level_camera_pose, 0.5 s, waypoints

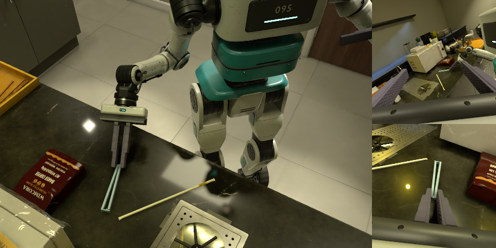R -186 820 559, -9 57 -82, -99 0 11, 13. L 417 492 655, -96 7 -26, -24 24 94, 128. Camera 839, 1 76 65, 100 -1 0
R453705390491557418401500511013 L604623414404507474476524594128

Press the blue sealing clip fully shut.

R449697387493557418400498508010 L598627409404512476480528594088
